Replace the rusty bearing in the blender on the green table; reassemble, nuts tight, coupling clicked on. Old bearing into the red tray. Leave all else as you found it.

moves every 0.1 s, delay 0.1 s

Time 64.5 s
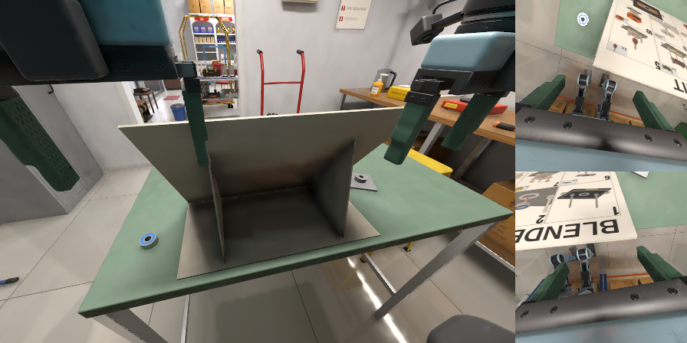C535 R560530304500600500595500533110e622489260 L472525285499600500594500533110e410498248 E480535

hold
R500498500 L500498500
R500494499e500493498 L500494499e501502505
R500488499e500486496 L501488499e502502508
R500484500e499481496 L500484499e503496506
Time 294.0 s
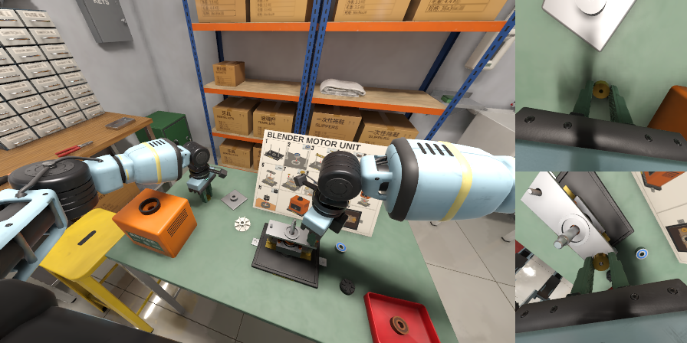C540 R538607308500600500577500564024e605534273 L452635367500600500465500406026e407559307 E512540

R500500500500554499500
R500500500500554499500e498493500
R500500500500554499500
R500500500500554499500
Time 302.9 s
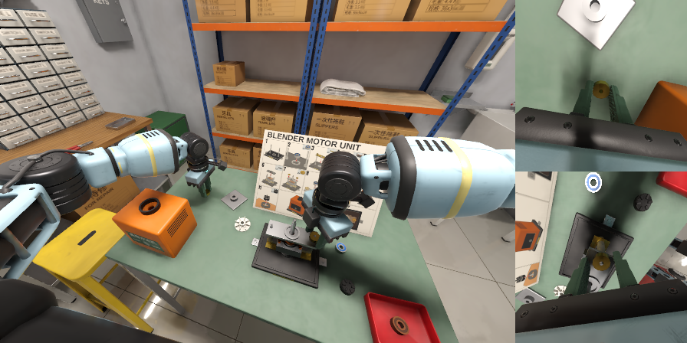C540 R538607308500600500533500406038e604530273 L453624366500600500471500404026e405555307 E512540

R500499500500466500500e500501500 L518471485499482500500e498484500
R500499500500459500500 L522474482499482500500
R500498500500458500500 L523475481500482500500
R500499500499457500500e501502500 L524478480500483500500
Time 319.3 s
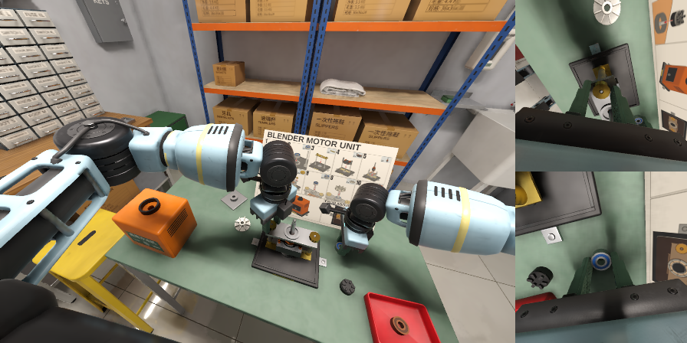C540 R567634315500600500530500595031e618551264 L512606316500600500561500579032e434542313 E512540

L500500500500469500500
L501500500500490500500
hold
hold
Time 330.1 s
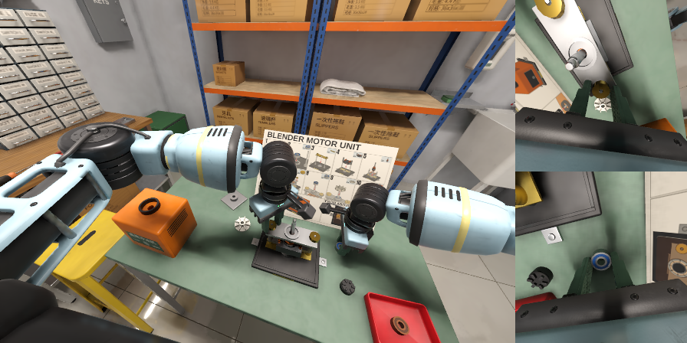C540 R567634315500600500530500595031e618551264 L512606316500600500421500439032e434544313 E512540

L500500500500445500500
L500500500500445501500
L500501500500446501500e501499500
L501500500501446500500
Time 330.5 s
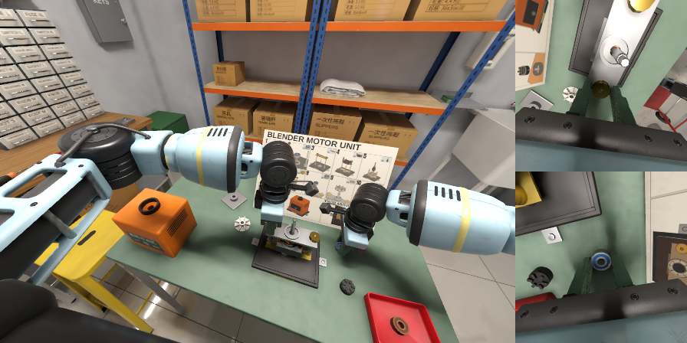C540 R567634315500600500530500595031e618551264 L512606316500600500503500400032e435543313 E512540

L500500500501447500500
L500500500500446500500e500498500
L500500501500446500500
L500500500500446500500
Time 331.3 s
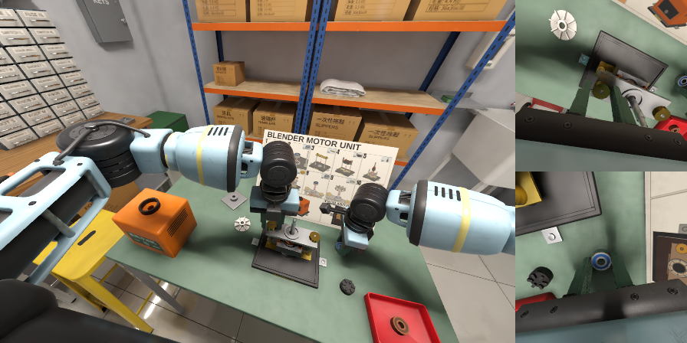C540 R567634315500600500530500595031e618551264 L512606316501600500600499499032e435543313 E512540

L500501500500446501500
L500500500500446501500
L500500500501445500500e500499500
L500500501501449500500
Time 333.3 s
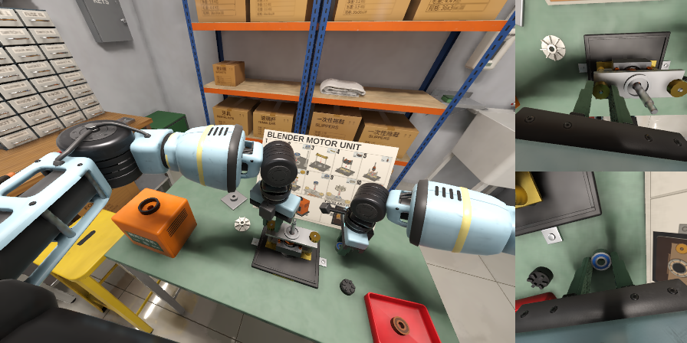C540 R567634315500600500530500595031e618551264 L512606316500600500578500437025e435543313 E512540

L499500500500554500500e500500500
L499500500499554500500
L499500500499554500500e499500500
L499500500499554500500
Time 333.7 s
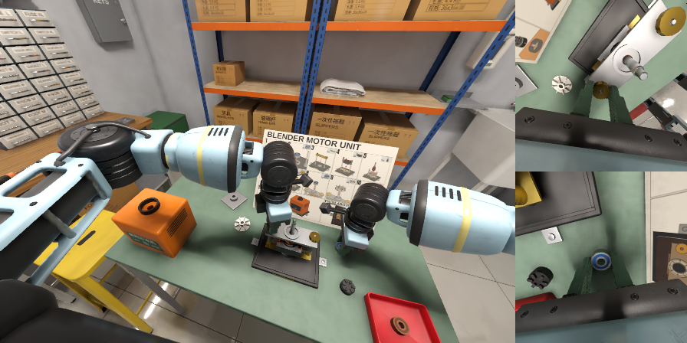C540 R567634315500600500530500595031e618551264 L512606316500600500507500400025e435543313 E512540

L499500500499554500500
L499500500499554500500e499500499
L499500500499552500500
L499500500499545500500
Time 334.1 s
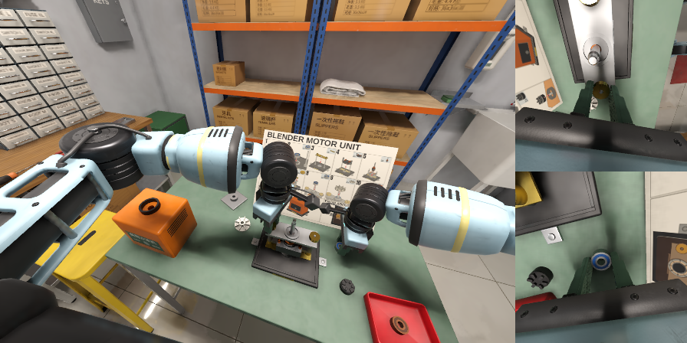C540 R567635315500600500530500595031e618552264 L512607316500600500432500426025e435544313 E512540

R500501499 L499500501499538500500e500500501
L499500501500535500500
L500500501500534500500
L500500500500534500500
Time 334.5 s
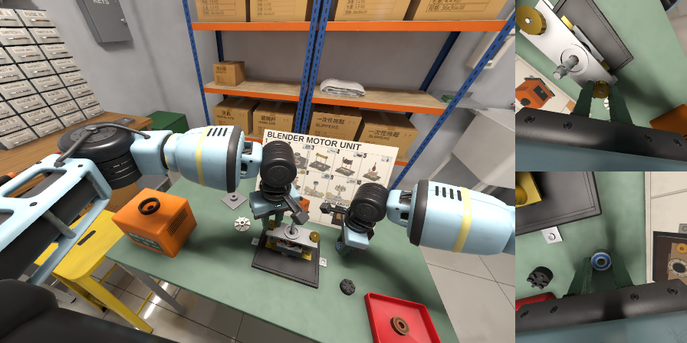C540 R567634315500600500530500595031e618551264 L512606316501600500403501476024e434544313 E512540

L500500499500534500500e501498499
L500500499499534500500
L500500499499534500500
L499500500500534500500
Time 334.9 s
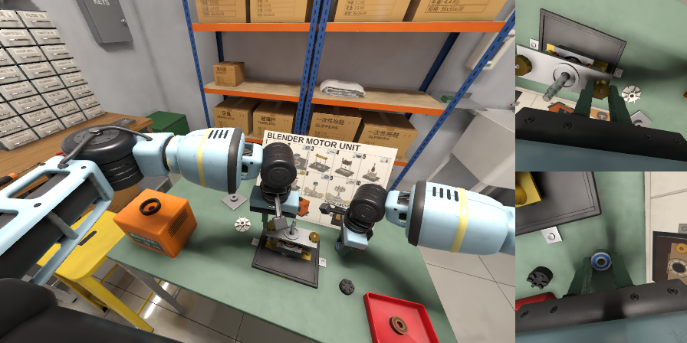C540 R567635315500600500530500595031e618552264 L512607316501600500404501527024e434545313 E512540

L499500500500535500500e500498501
L499500500500535500500
L499500500500533500500
L499500500500526500500
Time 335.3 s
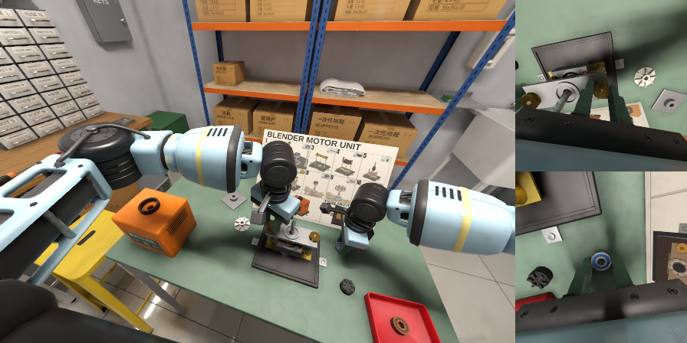C540 R567634315500600500530500595031e618551264 L512606316501600500433500574024e434544313 E512540

L499500500500517500500
R500500500 L500500500500495500500
hold
hold
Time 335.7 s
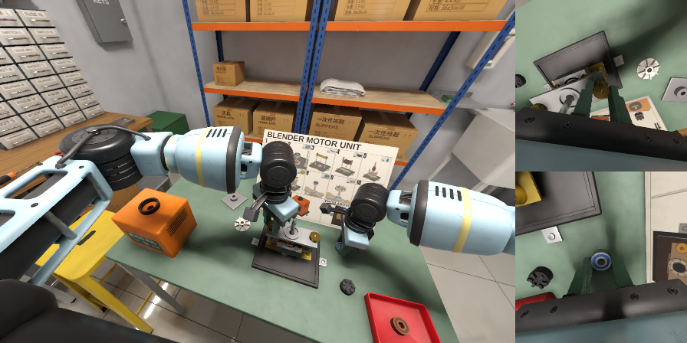C540 R567634315500600500530500595031e618551264 L512606316501600500437500578024e434545313 E512540

hold
hold
L500500500500499500514
hold
hold
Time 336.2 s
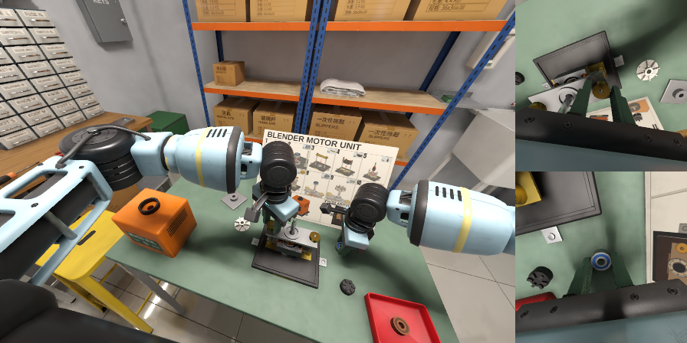C540 R567634315500600500530500595031e618551264 L512606316501600500437500577037e434545313 E512540

hold
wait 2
L500500500500495500500
L500499500500479500500
L500499500500466500500e500497500
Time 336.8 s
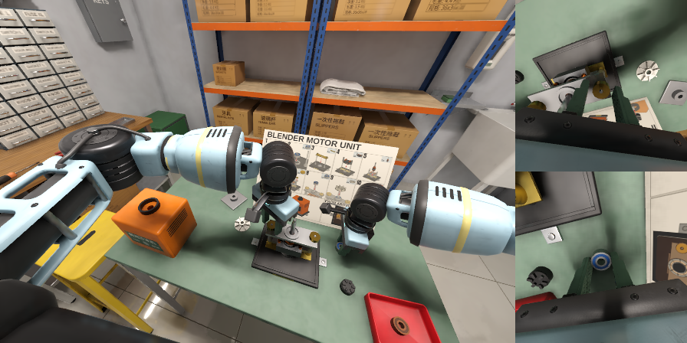C540 R567634315500600500530500595031e618551264 L512606316501600500434500575038e434545313 E512540

L500499500500461500500
R500497500 L500496500501464500500
R500487500 L500488500500475500500
R498475500 L500479500500485500505
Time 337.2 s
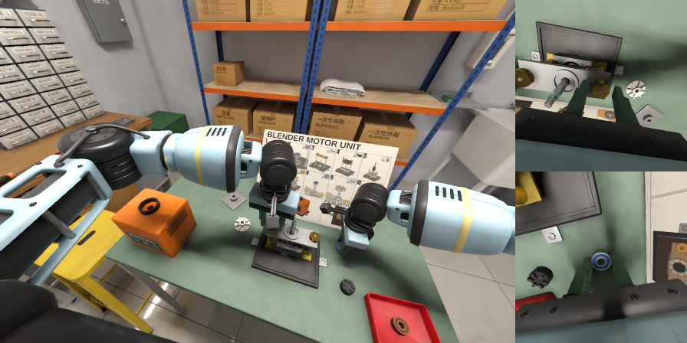C540 R567633315500600500530500595031e618551263 L512605315501600500405501531038e434544313 E512540

R493464499 L500470500500485500500
R487459499 L500464500500483500503e499477498
R480457499 L498461502500482500500
R475459498e490477508 L495462504500482500503
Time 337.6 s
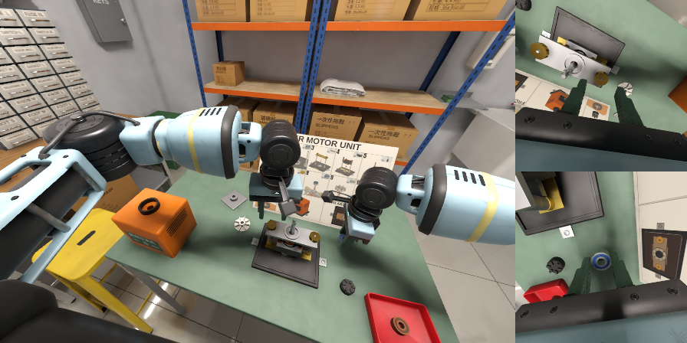C540 R564619315500600500531500595031e619544263 L512592316501600501400501506046e434537313 E512540

R471461498e485477511 L489466510499482500500
R468463498e483481512 L482473516499482500503
R466464498e480482513 L476487521500482500500
R465466498e478482513 L473502522500482501503
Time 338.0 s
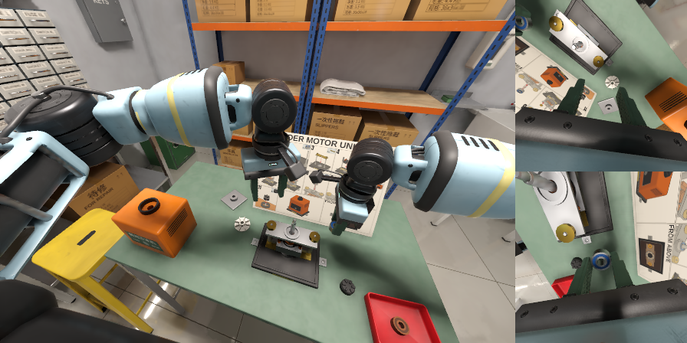C540 R551601314500600500531500595031e613535268 L507578320501600500403501478052e430529311 E512540

R464466499e475480513 L475515522500482501500
R464469498 L478526519500482500503
R465471498 L482532515500482500500
R468474498500500499500 L486534512500482500503
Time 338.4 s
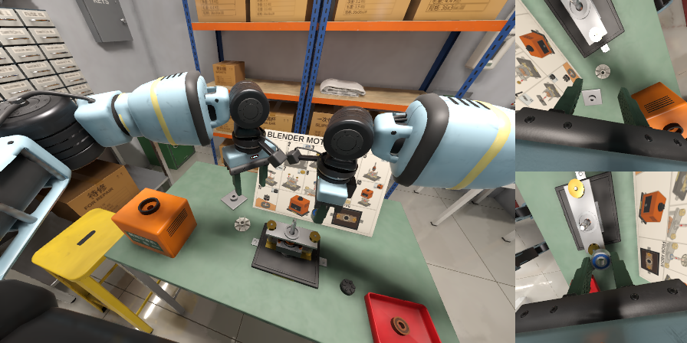C540 R536587313499600500531500595031e602527273 L497583329500600500412500452058e421532310 E512540

R476481498 L489536510500482500500
R485488500 L491537508501481500504e494515500
R493495500500500501500 L493539506501481501500e496515500
R498499500 L494539504500482501503e497517500
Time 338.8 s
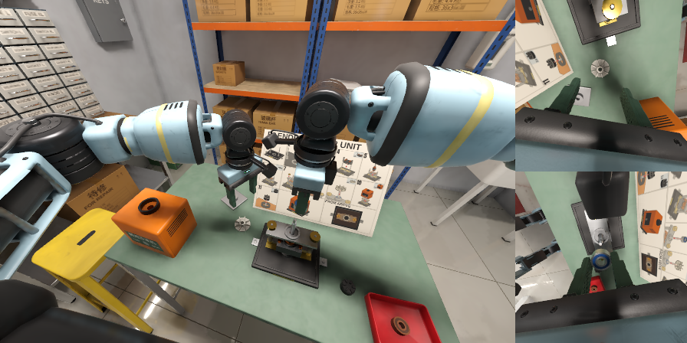C540 R525578313500600500531500595031e593522277 L491599334501600500430500429065e417540311 E512540

L496539503500482500500e499519500
L497539503500482500503e500519500
R500500500 L497537502500483500500e502518500
L498534501501485500500
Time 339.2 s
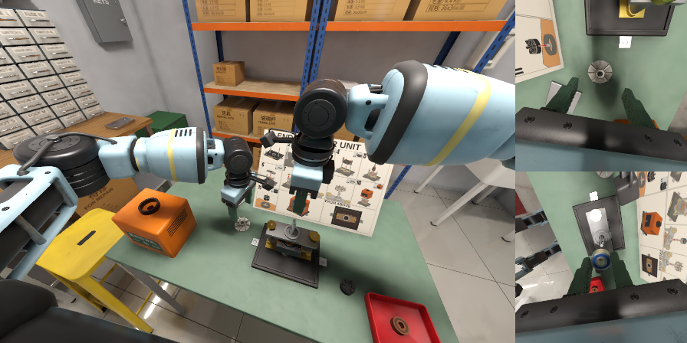C540 R524578313500600500531500595031e593522277 L489616336500600500452500412071e417548311 E512540

L500525501501488500500
L499518500500492500500
L500508500500496500500
hold
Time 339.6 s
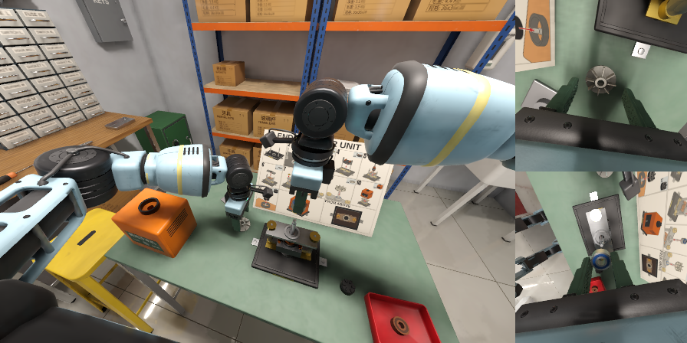C540 R524578313500600500531500595031e593522277 L489628336500600500469500405071e418554311 E512540

L500499500
hold
hold
R500511500 L500508500
R500522501 L500516501500501499500
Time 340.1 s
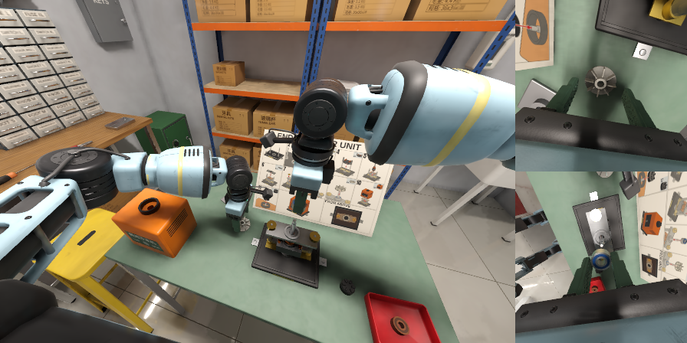C540 R524578313500600500531500595031e593522277 L489628336500600500470500404071e418554311 E512540

R500527501 L501517501
R500525501e501509502 L501510501500500500460
R500521500 L500504499500500500460
R500516500 L500502499500500500460
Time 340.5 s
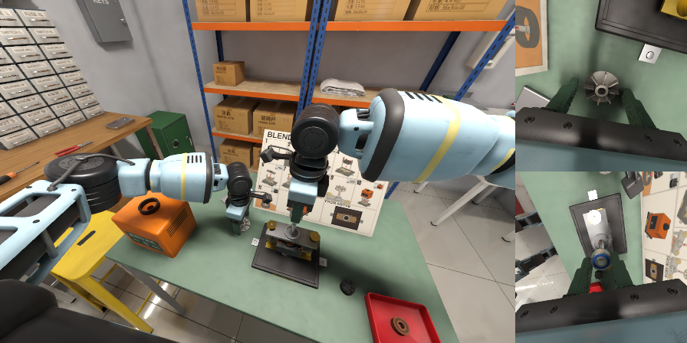C540 R524588313500600500531500595031e593527278 L489634336501600500470500405071e419558310 E512540

R499515500 L500500500500500500460
R500515500 L500500500500500500490
R500514500 L500500500500500500490
R500513500 L500500500500500500490
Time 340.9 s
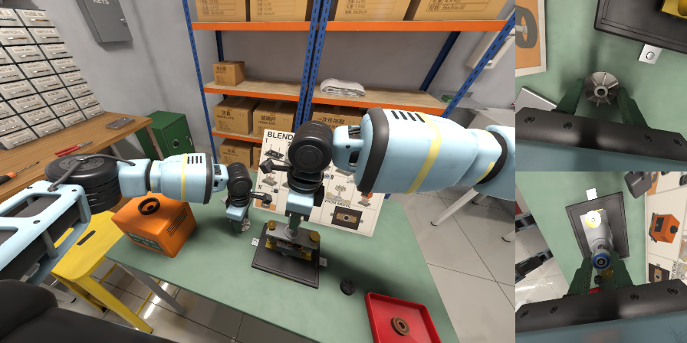C540 R524595313500600500530500595031e593531279 L489634336501600500470500405055e419558310 E512540

R500508500
hold
hold
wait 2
R500505500499500500500
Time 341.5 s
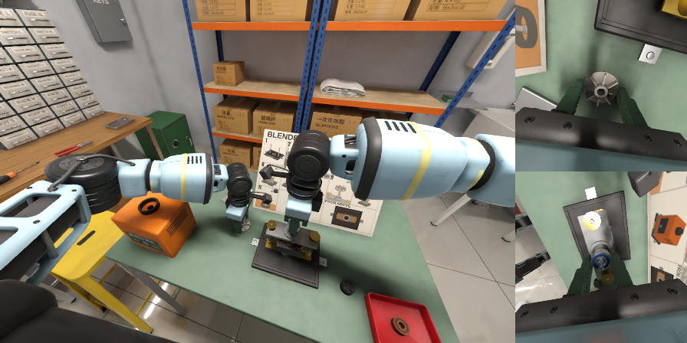C540 R524599313500600500530500595031e593533279 L489634336501600500470500405055e419558310 E512540

R500510499497500501500
R500512499497500501500
R500510500497500501500
R500506500
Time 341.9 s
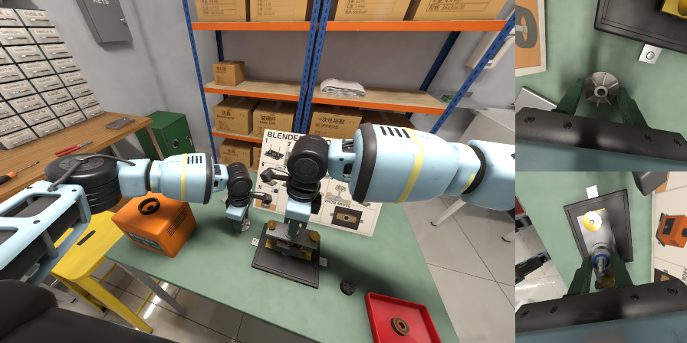C540 R524603312499600496530504595031e593536280 L489634336501600500470500405055e419558310 E512540

R500504500
R500502501
R500501502
R500501501502500499500
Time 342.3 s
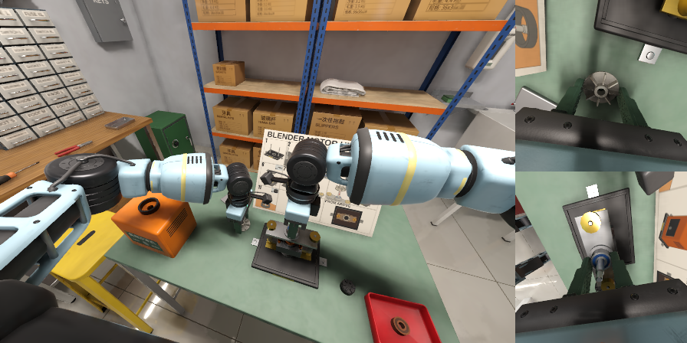C540 R524604313498600495531505595031e593537280 L489634336501600500470500405055e419558310 E512540

R500502500504500499500
R500503500504500499500
R500503500502500499500e499497500
Re499497500
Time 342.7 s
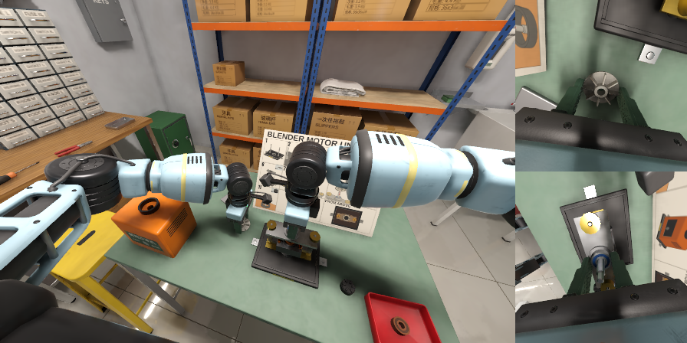C540 R524605313500600499531501595031e593537280 L489634336501600500470500405055e419558310 E512540

hold
hold
R500501500500500500515
R500500500
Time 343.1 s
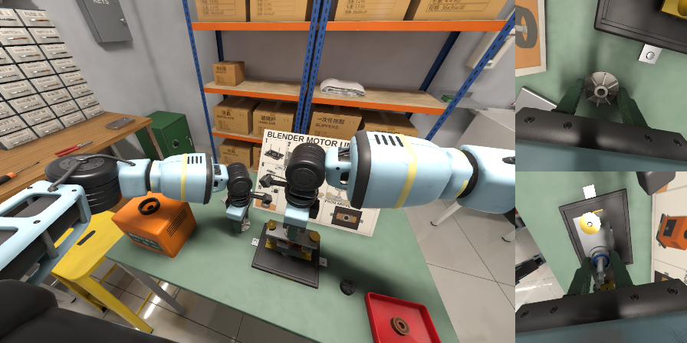C540 R524605313500600500530500595031e593536280 L489634336501600500470500405055e419558310 E512540

hold
hold
L500495500
L500484500
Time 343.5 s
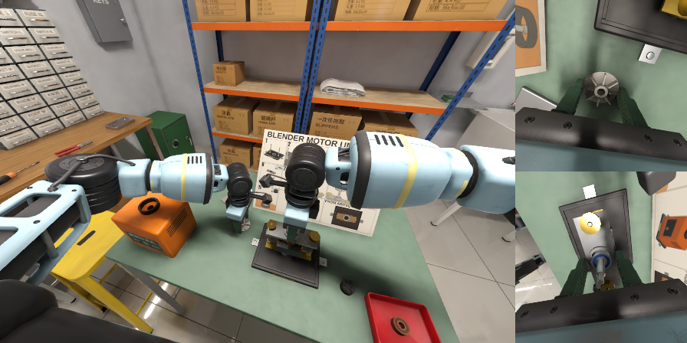C540 R524605313500600500530500595046e593536280 L489634336501600500470500405055e419558310 E512540

R500494500 L501471499e497482501
R500483499 L504461498e499477502
R503472497 L509457494e502477502
R510465493 L515457489
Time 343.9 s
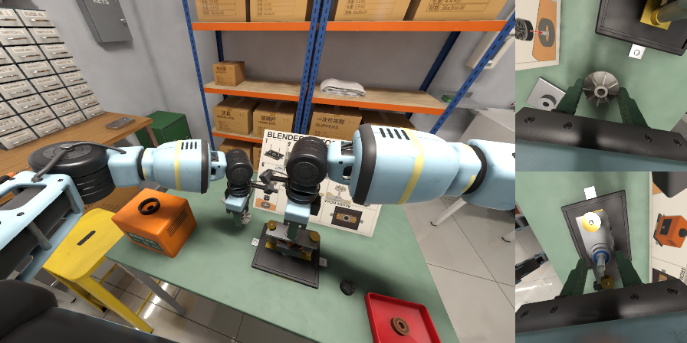C540 R524600312500600500530500595046e593534280 L490621335501600500470500405055e418551311 E512540

R519471488 L522458486
R529489481 L527462483
R535506477e536501479 L530465481
R536519476e535505478 L531468480
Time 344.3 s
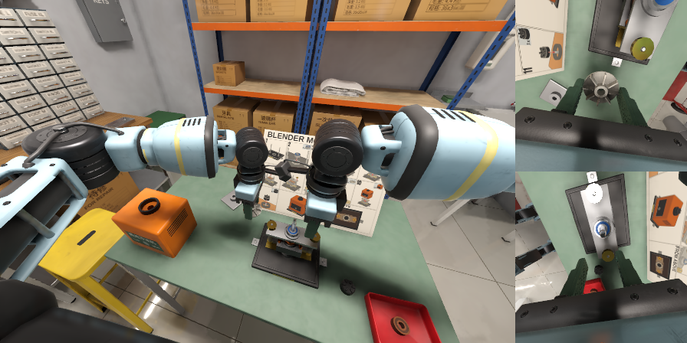C540 R534592306500600500530500595046e602529274 L500603329501600500470500405055e423543312 E512540

R534528477 L532470479
R532532478 L534473477500500500500e530482500
R531534480 L535476477
R529538480 L534480477
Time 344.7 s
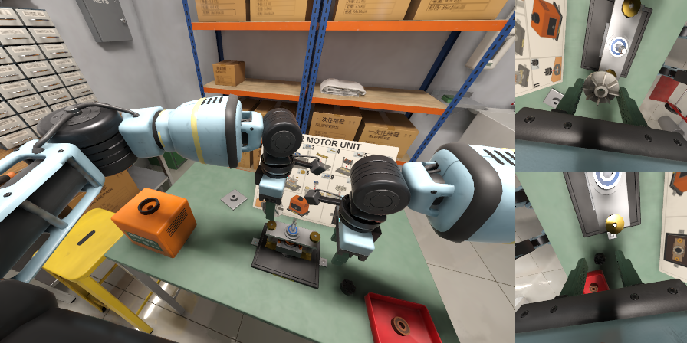C540 R549604296500600500530500595046e616533264 L514590319500600500470500405055e435535312 E512540

R525539483500500500503 L529488481
R522539486 L521498487
R516534489e511514488 L511503493
R509527494 L504502497
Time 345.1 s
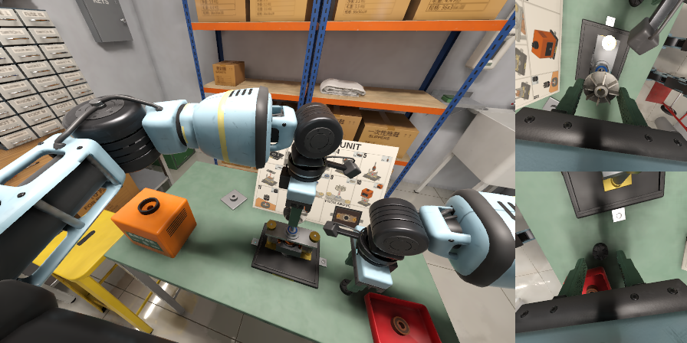C540 R559621289500600500531500595049e625543256 L525586311500600500470500405055e447532311 E512540

R503516498
R501507499
hold
R500500500
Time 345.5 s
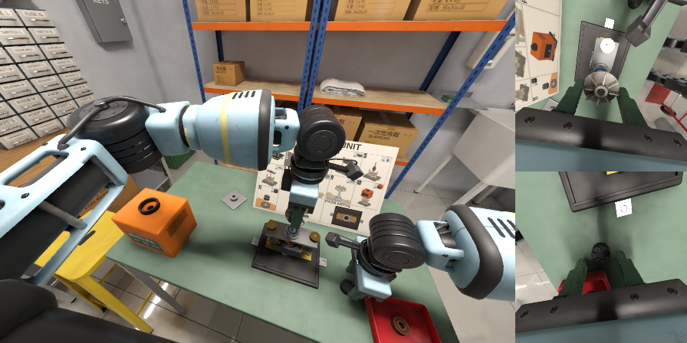C540 R561627288500600500530500595049e626546255 L526587311500600500470500405055e448533311 E512540

hold
R500504500 L500504501
R500510500500501500500 L499510502
R500513500 L499514502
R500512501 L499513501
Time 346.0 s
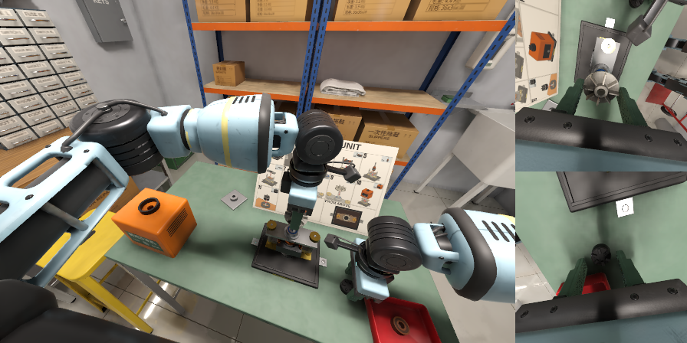C540 R561630288500600500531500595049e626548255 L526590311500600500470500405055e448534312 E512540

R500511500 L500512500
R500508500 L500512500501500500500
R500505500500500500460 L500513500
R500502500500500500460 L500515500e501503500
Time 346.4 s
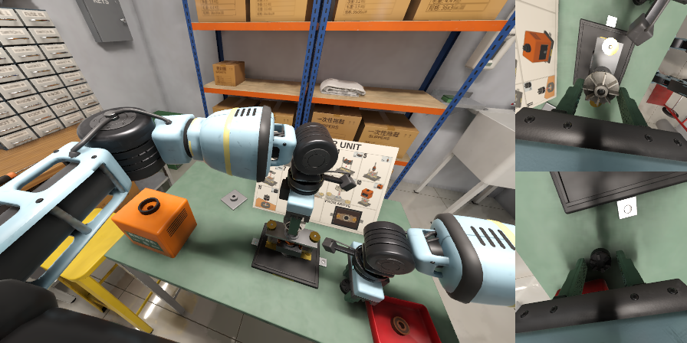C540 R561634288500600500531500595049e625550256 L526595311500600501470501405055e448537312 E512540

R500501500500500500460 L500516500e501504500
R500500500500500500467 L500514500
L499512500
L500508501
